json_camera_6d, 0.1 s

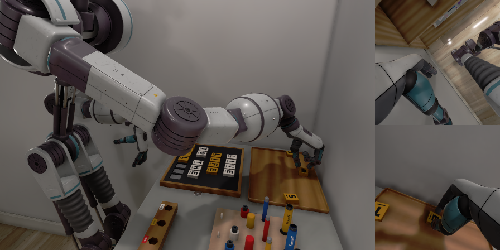R 443 148 1024, 3 89 45, 94 14 -32, 8, tips 21 38 153, 23 78 154, 9 54 93. L -297 135 1312, -74 48 48, -61 -77 -17, 119, tips 21 14 152, 30 -130 154, 6 -130 154. Base. Camera 1374, 1 -93 -36
{"right": {"position": [0.443, 0.148, 1.024], "rotation": [0.350, -0.433, 0.831, 0.937, 0.135, -0.323], "gripper": 0.008, "thumb": [0.021, 0.038, 0.153], "index": [0.023, 0.078, 0.154], "middle": [0.009, 0.054, 0.093]}, "left": {"position": [-0.297, 0.135, 1.312], "rotation": [-0.285, 0.417, -0.863, -0.611, -0.773, -0.172], "gripper": 0.119, "thumb": [0.021, 0.014, 0.152], "index": [0.030, -0.130, 0.154], "middle": [0.006, -0.130, 0.154]}, "base": [0.000, 0.000, 0.000]}

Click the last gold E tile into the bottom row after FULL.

{"right": {"position": [0.446, 0.153, 1.028], "rotation": [0.351, -0.433, 0.830, 0.936, 0.135, -0.325], "gripper": 0.008, "thumb": [0.021, 0.037, 0.153], "index": [0.023, 0.078, 0.154], "middle": [0.008, 0.054, 0.093]}, "left": {"position": [-0.297, 0.135, 1.313], "rotation": [-0.285, 0.417, -0.863, -0.610, -0.773, -0.171], "gripper": 0.119, "thumb": [0.021, 0.013, 0.152], "index": [0.030, -0.130, 0.154], "middle": [0.006, -0.130, 0.154]}, "base": [0.000, 0.000, 0.000]}
